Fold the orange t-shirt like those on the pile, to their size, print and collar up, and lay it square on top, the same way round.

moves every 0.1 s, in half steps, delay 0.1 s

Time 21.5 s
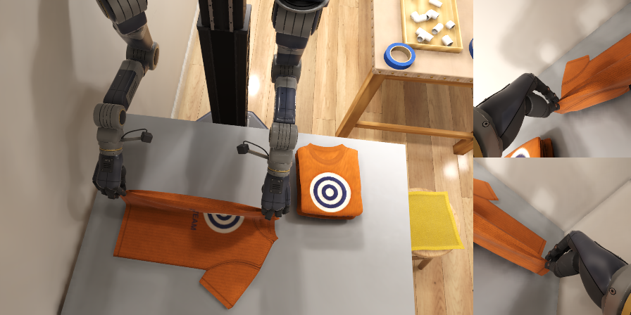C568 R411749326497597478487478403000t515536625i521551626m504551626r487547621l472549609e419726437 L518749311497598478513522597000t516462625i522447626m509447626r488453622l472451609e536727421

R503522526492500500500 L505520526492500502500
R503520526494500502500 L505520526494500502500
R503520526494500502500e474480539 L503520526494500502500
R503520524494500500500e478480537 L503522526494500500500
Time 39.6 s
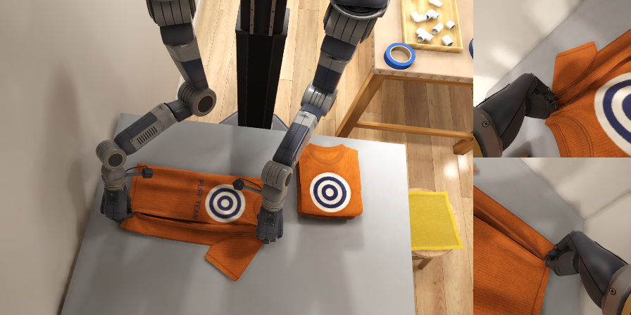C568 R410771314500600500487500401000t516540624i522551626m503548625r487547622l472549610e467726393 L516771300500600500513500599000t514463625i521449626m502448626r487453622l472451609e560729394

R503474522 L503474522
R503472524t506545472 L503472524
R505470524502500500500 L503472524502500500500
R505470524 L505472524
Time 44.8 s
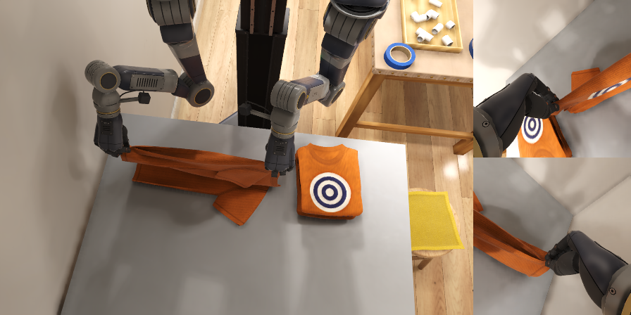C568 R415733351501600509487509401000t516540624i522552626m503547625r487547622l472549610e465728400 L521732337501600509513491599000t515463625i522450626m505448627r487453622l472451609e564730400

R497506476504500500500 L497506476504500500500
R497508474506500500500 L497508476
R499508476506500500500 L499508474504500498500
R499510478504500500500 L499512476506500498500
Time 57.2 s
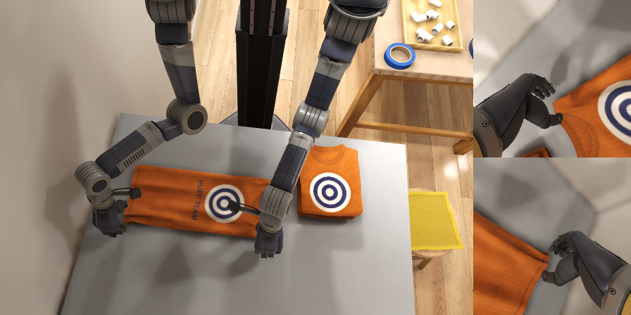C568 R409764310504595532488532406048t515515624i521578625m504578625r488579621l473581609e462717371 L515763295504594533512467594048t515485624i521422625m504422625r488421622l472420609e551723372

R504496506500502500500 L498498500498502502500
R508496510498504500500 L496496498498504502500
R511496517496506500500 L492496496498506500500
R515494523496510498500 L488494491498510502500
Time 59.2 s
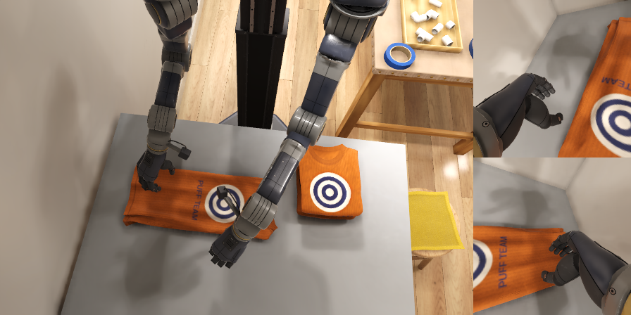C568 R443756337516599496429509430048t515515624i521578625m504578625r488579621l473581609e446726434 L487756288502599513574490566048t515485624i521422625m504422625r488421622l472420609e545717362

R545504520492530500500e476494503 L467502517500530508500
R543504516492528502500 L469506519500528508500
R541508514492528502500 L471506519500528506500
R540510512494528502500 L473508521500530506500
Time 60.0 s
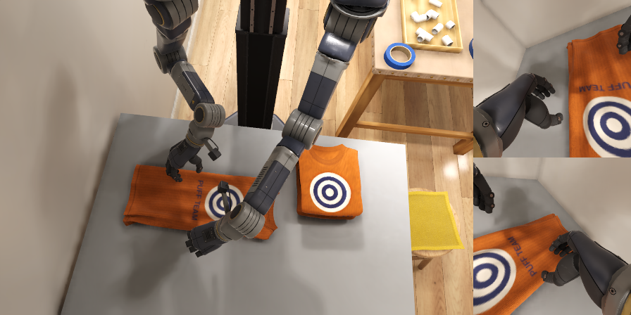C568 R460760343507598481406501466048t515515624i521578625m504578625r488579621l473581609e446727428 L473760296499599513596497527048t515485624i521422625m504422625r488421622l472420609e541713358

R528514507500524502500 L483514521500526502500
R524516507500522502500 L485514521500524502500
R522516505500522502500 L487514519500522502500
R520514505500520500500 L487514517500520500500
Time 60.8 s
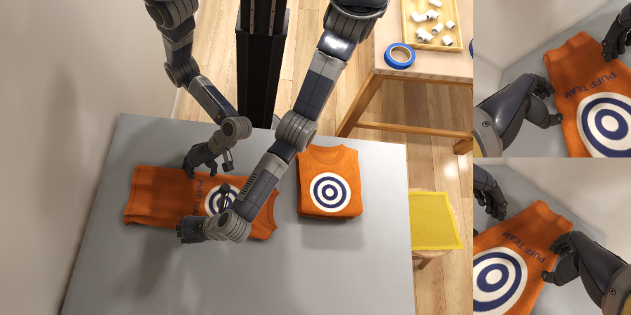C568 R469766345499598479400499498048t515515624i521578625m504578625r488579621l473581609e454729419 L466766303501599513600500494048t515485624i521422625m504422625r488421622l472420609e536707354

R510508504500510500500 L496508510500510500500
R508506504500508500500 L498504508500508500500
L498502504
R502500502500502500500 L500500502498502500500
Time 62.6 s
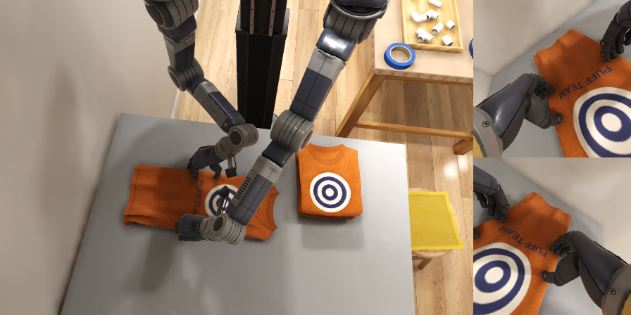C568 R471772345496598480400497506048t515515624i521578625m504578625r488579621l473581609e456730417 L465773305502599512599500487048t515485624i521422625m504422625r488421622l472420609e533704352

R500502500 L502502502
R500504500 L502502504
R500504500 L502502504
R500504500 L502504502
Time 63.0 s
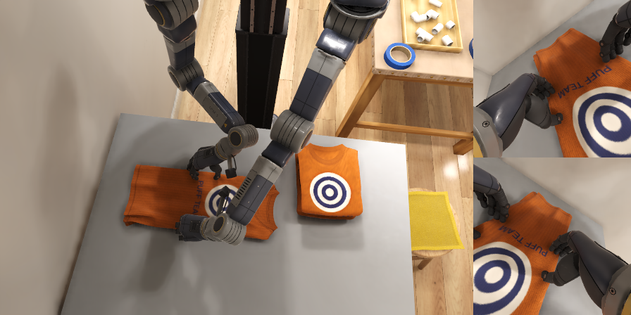C568 R471773345496598480400497506048t515515624i521578625m504578625r488579621l473581609e456730417 L465773305502599512599500487048t515485624i521422625m504422625r488421622l472420609e533704352

R500504500 L502504502
R502504500 L502504504
Lm500499501
Rt500501500 L502506502
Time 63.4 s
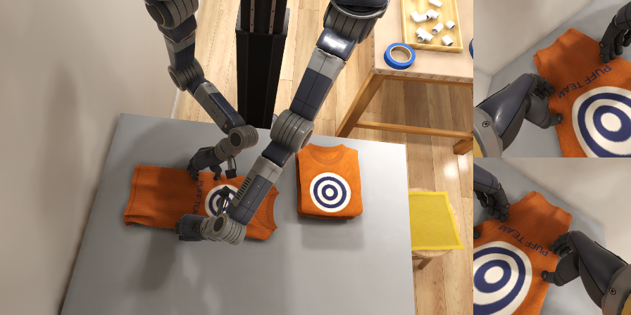C568 R471773345496598480400497506048t515515624i521578625m504578625r488579621l473581609e456730417 L465773305502599512599500487048t515485624i521422625m504422625r488421622l472420609e533704352

R500504500
hold
Rm501500500 Lm500498501
Lt499499500
R500504500 Lt499499501
L504506504i500500501
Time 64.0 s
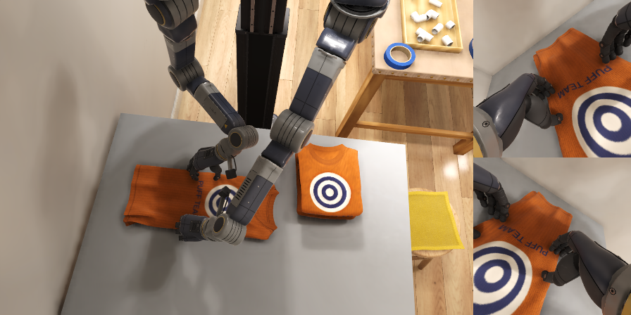C568 R471773345496598480400497506048t515515624i521578625m505578625r488579621l473581609e456730417 L465773305501599512599500487048t515485624i521422625m504422625r488421622l472420609e533704352

R500504500m500500501
hold
Lm500498502
R500506500
Rm499501501 Lt500499499m499498501
R502504500 Li500499499
hold
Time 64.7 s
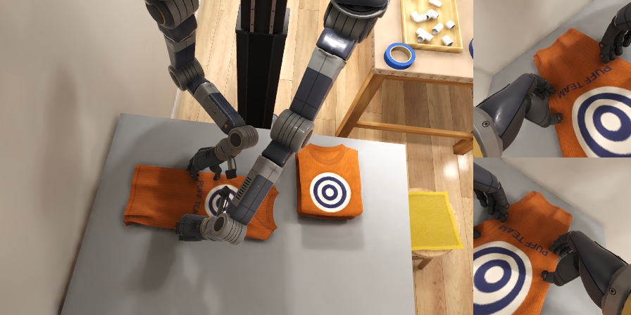C568 R471773344495598480400497506048t515515624i521578625m504578625r488579621l473581609e457730417 L465773305501599512599500487047t515484624i521422626m504422625r488421622l472420609e533704352

Lm500497501
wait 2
Lt499500500
Rt501501501m500500501r500499500l500499500 L502506504t500499500m500499501r500501500l500502500
Rt500505500i500495500m500495500r500495500l500495500 Lt500495500i500505500m500504500r500505500l500506500
Rl500494500 Lm500505500
R500506502t500505500i500495500m500495500r500495500l500495500 Lm500505500r500505500l501506500
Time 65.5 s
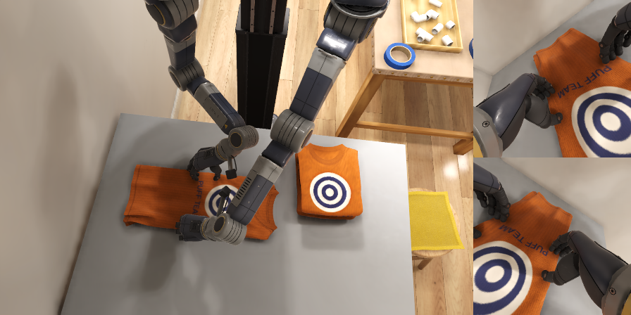C568 R471773344495598480400496506044t515517625i521575625m504577625r488576621l473578609e457730417 L465773305501599512599500487044t515482624i521424625m504423625r488424622l472424609e533704352

Rt500505500i500495500m500495500r500495500l500495500 Lt500496500i500504500m500505500r500505500l501506500
Ri500495500r500495500l500495500 Li500504500m500504500r500505500l500506500
R502504502500500500500t500505500i500495500m500496501r500495500l500495500 L504506502t500496500i500504500m500504500r500505500l500505500
Rt500505500i500495500m500496501r500495500l500495500 Lt500496500i500504500m500504500r500505500l500505500
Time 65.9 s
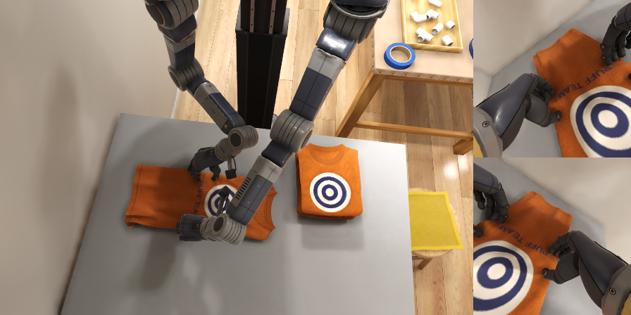C568 R470773344495598480400497506034t515522625i521569625m504572625r488570621l473571609e456730417 L465773305501599512599500487036t515479624i521429625m504429625r488430622l472431609e533704352

R502506500t499505499i500495500m500496500r500495500l500495500 Lt500495500i500504500m500504501r500505500l500505500
Rt499506500i500495500m500495500r500495500l500495500 Lt500495500i500504500m500504501r500505500l500505500
Ri500495500m500495500r500495500l500495500 L504508504t500495500i500504500m500504501r500505500l500505500
Rt500504500i500495500r500495500l500495500 L504508504t500494500i500504500m500504500r500505500l500505500
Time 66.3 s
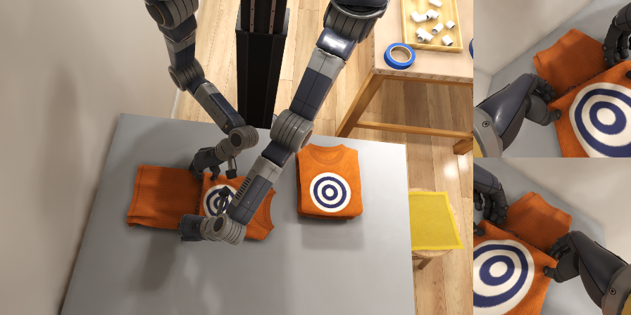C568 R470773344495598480400496506023t515527625i521563625m504567625r488564622l472565609e457730417 L465773305502599512599500487027t515475625i521433625m504433625r488437622l472437609e533704352

Rt500506500i500495500m500496501r500495500l500495500 L504506504t500494500i500504500m500504500r500505500l500505500
R500506502t500506500i500495500m500496501r500495500l500495500 Lt500494499i500504500m500504500r500505500l500505500
Rt500506500i500494500m500496501r500495500l500495500 Lt500493499i500504500m500504500r500505500l500505500
Rt500507499i500494499m500496500r500495500l500495500 Li500505500m500504500r500505500l500505500
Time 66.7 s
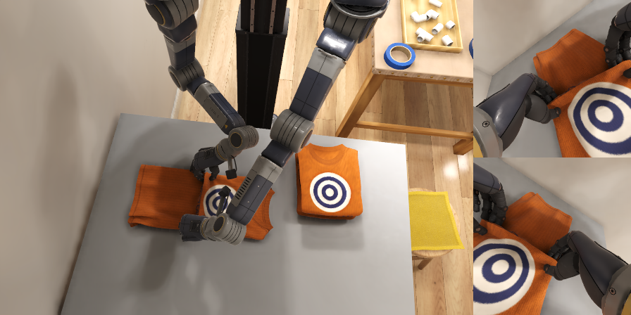C568 R470773344495598480400496506014t516531625i521558626m504563625r488557622l472559609e457730417 L465773305502599512599500487018t515471625i521438625m504438625r488443622l472443609e533704352

Rt499508499i500493499m500496500r500495500l500495500 Lt500495500i500505500m500504501r500505500l500505500
Rt499509499i500493499m500496500r500495500l500495500 Lt500495500i500505500r500506500l500505500
Rt499503499m500496501r500495500l501495500 L504508502t500494500i500506500m500504501r500506500
Rt499505499i500495499m500501501 L504508502t500493500i500506500m500505500
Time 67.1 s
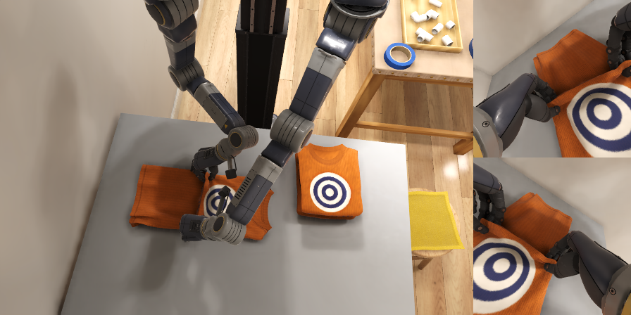C568 R470773344495598480400496506008t516533626i521554626m504559625r488552622l472552609e457730417 L465773305502599512599500487010t515467625i521443626m504442625r488450622l472450609e533704352

Rt501525491i499488495m500496498r500499500l501500500 Lt500498499i500507499m500505500
R502506502t504541481i498480490m500492496l500501500 Li500508499m500499500
Rt506549472i497474486m500488495 Li499508498
L504506502t501483496i499507497m500503499
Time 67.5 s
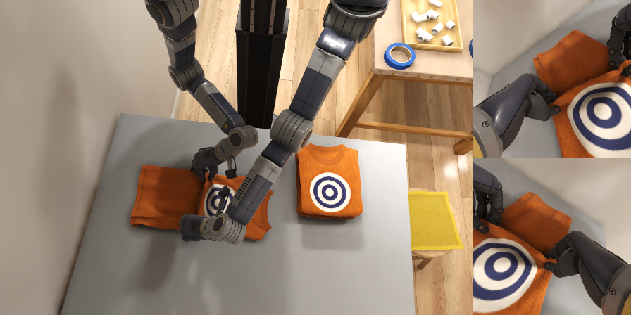C568 R470773344495598480400497506004t515537625i521554626m504558624r488550622l473551609e457730417 L465773305502599512599500487007t516468625i522447626m504445625r488453622l472451609e533704352

R500506502 Lt503467487i498516492m500508497
Ri498471485r500499500 Lt506454475i497523487m500512494
Lt506454473i496526486m500512494
Rt506546472i497470485m501488495r500498500l500498500 Li494525487m501512494
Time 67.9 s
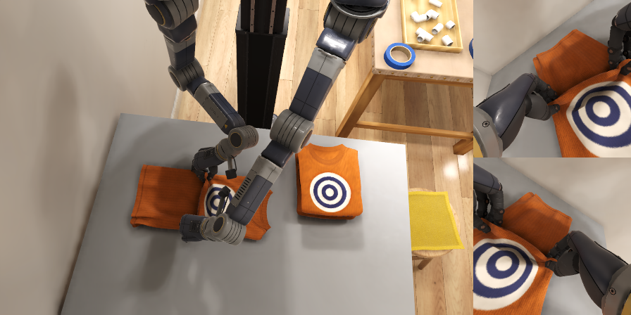C568 R470773344495598480400496506003t516538625i521555627m504557624r488549622l472551609e457730417 L465774305502599512599500487003t516463624i524446626m504446624r488453622l472451609e533704352

L504506502i496526486
Ri497469485 Li497527486
hold
Li497528486
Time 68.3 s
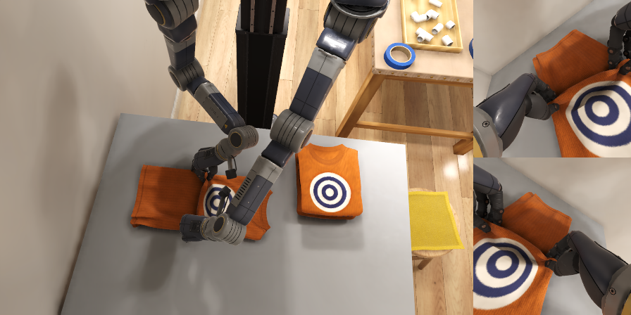C568 R470773344495598480400496506002t516539625i522555627m504557624r488548622l472549609e457730417 L465774305502599512599500487002t516463624i522445626m504446625r488453622l472451609e533704352

Rt506546472i496469484m501488495r500499500
hold
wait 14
R502504502 L502504504
R502496502e500490500 L502496504e498486498
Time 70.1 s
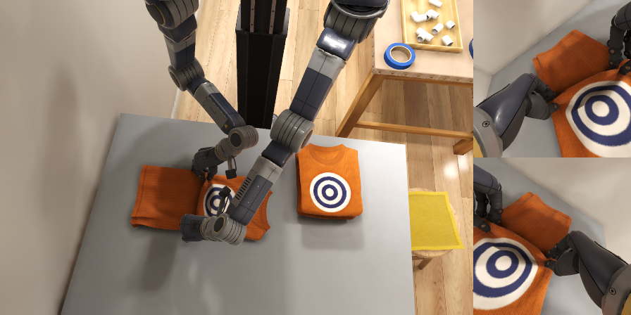C568 R470773344495598480400496506002t517538625i522554627m505556625r488547622l472549609e457730417 L465773305502599512599500487002t515461624i521445627m505445625r488453622l472451609e533704352

R500480502m500488494e500474500 L502482502e498470498
R500464502e500462500 L502462502e498460498
R502450502e500458500 L502446504e502460500
R502448502e502458498 L502446504e502458500
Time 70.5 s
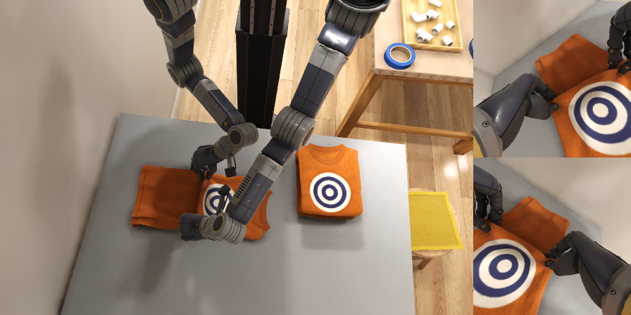C568 R470766344496598480400497506001t517539625i522554627m504556625r488547622l472549609e456722417 L465766305502599512599500487002t515461624i521444627m505445625r488453622l472451609e533697352

R502454502e502458498 L502454504e498456498
R502456502e502458500 L502456502e498454498
R500456502e500458500 L500456502e498454498
R500460502e500460500 L502460502e498454496
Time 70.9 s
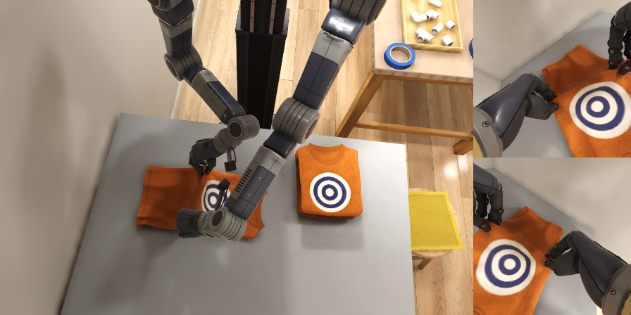C568 R471755344496598480400497506001t517539625i522554627m504556625r488547622l472549609e456713417 L465756305502599512599500487002t515461624i521444627m505445625r488453622l472451609e533688352

R500470502e500460500 L502470502e494450494
R502486502e500474500 L502484502e494464494
hold
hold
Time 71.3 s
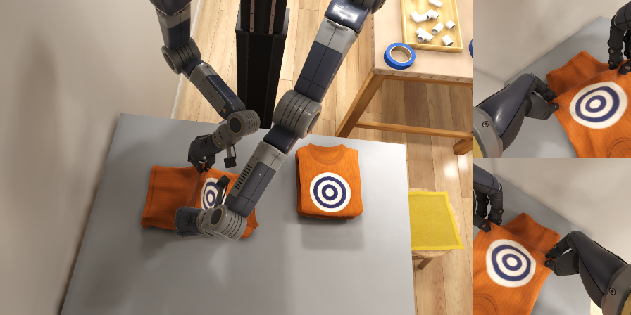C568 R470752344495598480400497506001t517539625i522554627m504556625r488547622l472549609e456707417 L465752305502599512599500487002t515461624i521444627m505445625r488453622l472451609e533681352

hold
hold
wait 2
R502496502 L502496504
R502494502 L502494502
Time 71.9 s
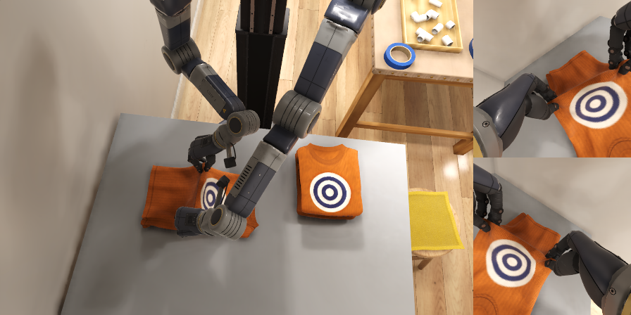C568 R470752344495598480400497506001t517539625i522554627m504556625r488547622l472549609e456707417 L465752305502599512599500487002t515461624i521444627m505445625r488453622l472451609e533681352

R502492500 L502490502
R500488500 L502486502
R500482502 L502484504
R500480504 L502480504
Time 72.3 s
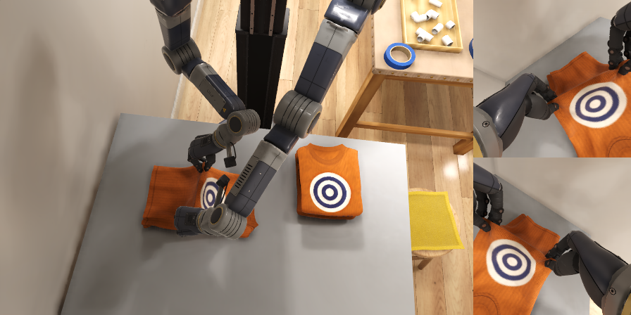C568 R470749344496598480400497506001t517539625i522554627m504556625r488547622l472549609e456707417 L465750305502599512599500487002t515461624i521444627m505445625r488453622l472451609e534682353

R502476502 L502474502
R502474502 L502472502
R502470502 L500470502
R500468500 L502468502
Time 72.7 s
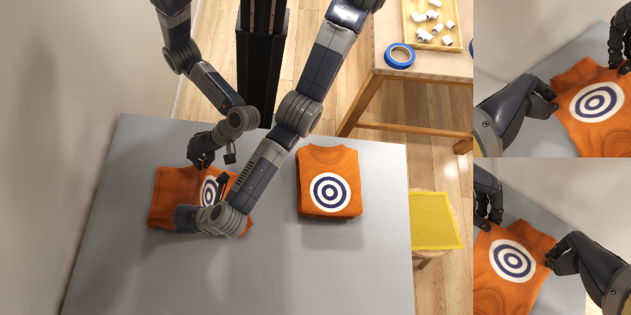C568 R470744345496598480400497506001t517539625i522554627m504556625r488547622l472549609e457707417 L465744305502599512599500487002t515461624i521444627m505445625r488453622l472451609e535684353

R500466502 L502466502
R502466502 L502466502
R502472502 L502472502502500500500
R500480500 L502478502
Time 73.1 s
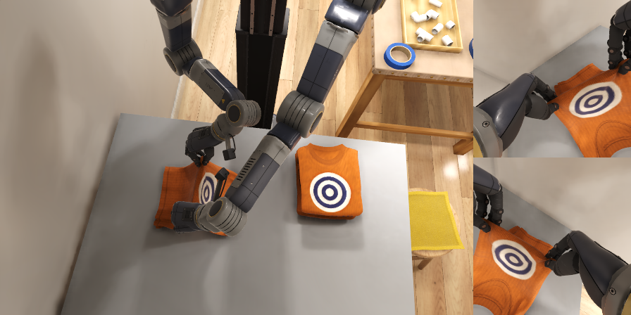C568 R471737344496598480400497506001t517539625i522554627m504556625r488547622l472549609e458707415 L465737305502599512599500487002t515461624i521444627m505445625r488453622l472451609e535684353

R500482498e518500503 L500480502
R502482500e526500509 L500482502
R504478504e533498513 L500480502
R502468506e541498516 L502470502
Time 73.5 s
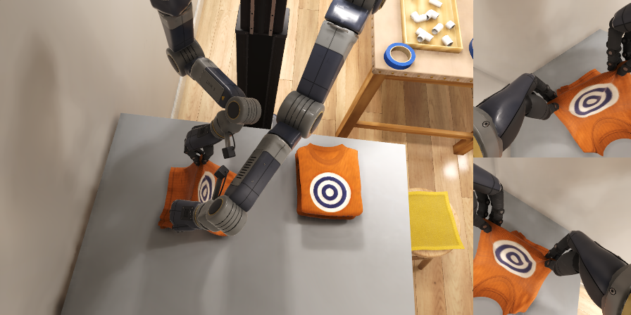C568 R470733344496598480400497506001t517539625i522554627m504556625r488547622l472549609e462707416 L465734305502599513599500487002t515461624i521444627m505445625r488453622l472451609e535684353

R500460506e545496516 L502460502
R498460504500498500500e540494512 L504458502500498500500
R498460502e534494508 L504458502500496500500
R498460504500494502500e528496505 L506460502500494500500
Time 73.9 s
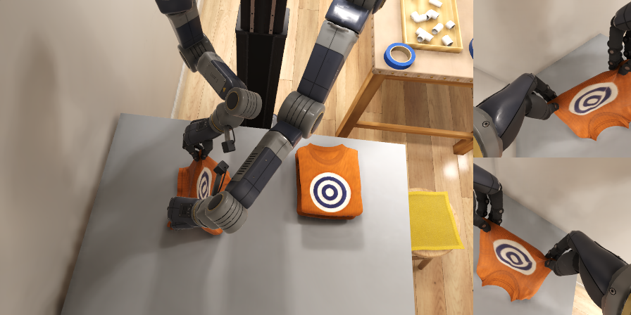C568 R470725344496598480400497505001t517539625i522554627m504556624r488547622l472549609e471706419 L466725305502599513599500488002t515461624i521444627m505445625r488453622l472451609e536684353

R498460504500492502500e522498505 L512460503500492500500
R500460504498490500500e520498503 L518460505500490500500
R504460506498488500500e516496503 L522460505500488500500
R508462506500484500500e514496503 L528462505500484500500
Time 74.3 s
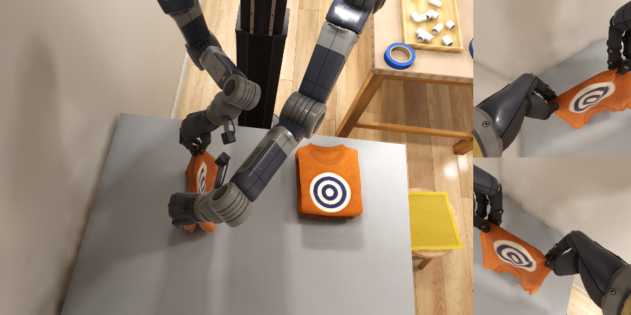C568 R470716345497598479400497498001t517539625i522554627m504556624r488547622l472549609e475705420 L468716305501599513600500495002t515461624i521444627m505445625r488453622l472451609e538686354

R510464506500482500500e512496501 L532462505500482500500
R512466507500482500500e510498500 L536466508500482500500
R514468507500482500500e508498500 L542466510500482500500m500514493
R514470507500480500500t505546472e506498500 L546470512500480498500
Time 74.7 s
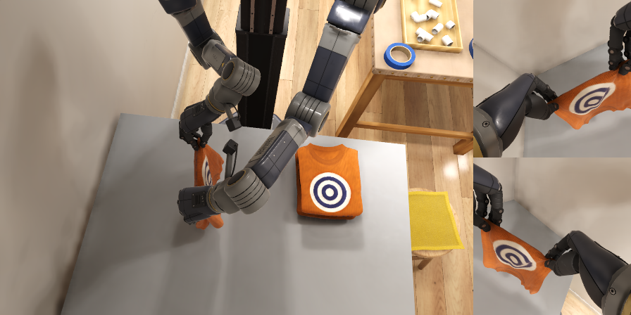C568 R472708346500598480401497484001t517539625i522554627m504556624r488547622l472549609e477705420 L476709306498599512600500509002t515461624i521444627m504444626r488453622l472451609e542690357

R518472507500478500500e502500502 L548472512500478498500
R518474507498476500500e500500502 L550474512502476500500i497530485
R520478507498476500500e498502500 L553478514502476500500
R522482507500474500500e492504496 L557482517500476500500
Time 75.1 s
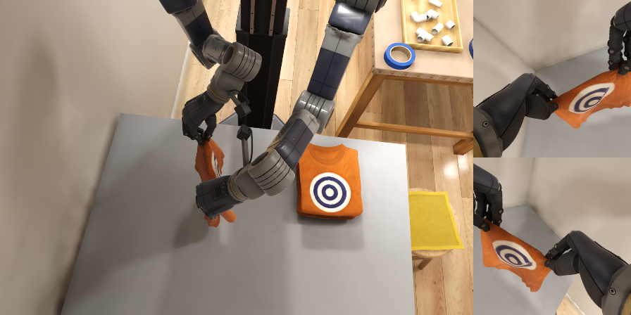C568 R476702347504598479406497467001t517539625i522554627m504556624r488546622l472549609e477705420 L487703309496599512597500526001t514460624i522444627m501445626r488453622l472451609e547695362

R524484505500474500500e486504491 L557484519500476498500
R526488503500474500500e482504491 L559488519500474498500
R526492503500474500500e480504491 L561492519500472500500
R526496503500472500500e478504491 L561496523500474500500
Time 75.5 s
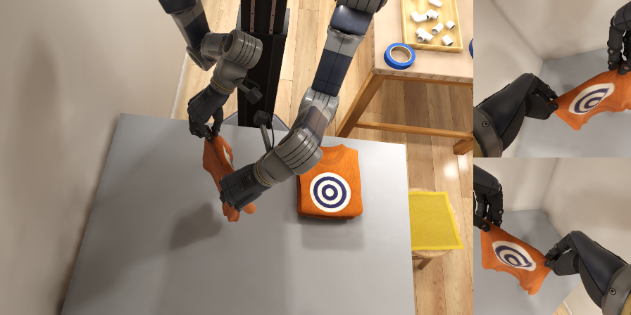C568 R482699347507598481414496449001t518539625i522554627m504555624r488546622l472549609e473706418 L500700312494599511589500545001t514460624i522444627m501445626r488453622l472451609e552700369

R528498503500472498500e478504491 L561498523500474498500
R530500501500472498500e480504491 L561498523502472498500
R530500501500472500500e484502491 L559498525502474500500
R530498499500474500500e488502493 L559500525500474500500
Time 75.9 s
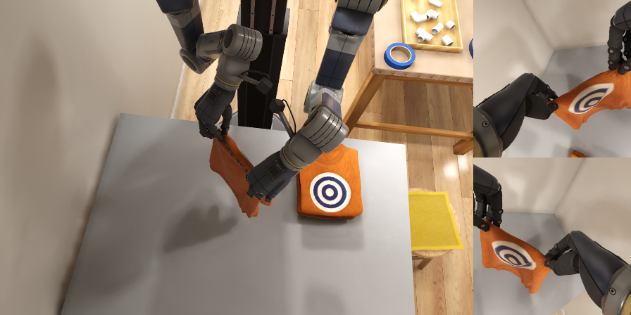C568 R488699347512598483427497432001t518539625i522554627m504555624r488546622l472549609e468707417 L514699317492599510578500563001t514460624i522444627m501445626r488453622l472451609e556703378

R532498499500474500500e490502494 L559500525500474498500
R532500499500474500500e492502494 L557500527500474498500
R530500497500474498500e498502498 L555500526500474500500
R530498497500474498500 L553498526500476500500
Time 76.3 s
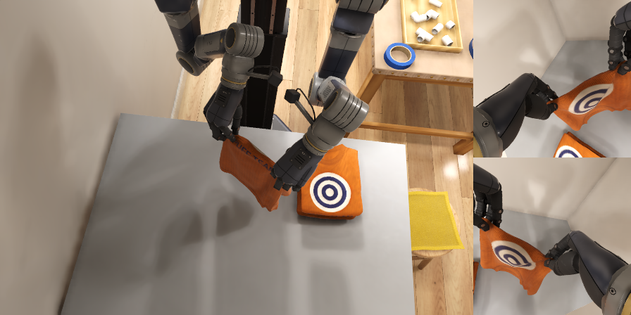C568 R496699347514598486442497418000t518539625i522554627m504554624r488546622l472549609e467707415 L527699322490599508563500577001t513460623i522444627m501445626r488453622l472451609e560706387

R532498497498476500500 L551498524500478500500
R530500497498478500500 L547500524500478500500
R528500497500478500500 L543500524500478498500
R528498497500480500500 L539498522500480498500
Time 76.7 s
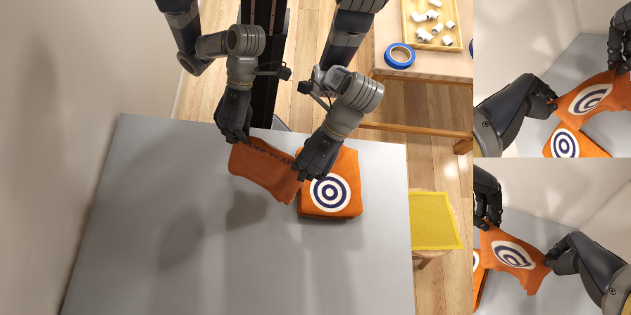C568 R503699346517598488458496409000t519539625i522555627m504554624r488546622l472549609e468707415 L538699327489599506548500587001t513460623i522444627m501444626r488453622l472451609e561707396

R526498499500482498500 L539498522502480500500
R524498499500482498500 L535500520502482500500
R522498497500484500500 L529500517500486498500
R520500497498488500500 L525498517500488498500
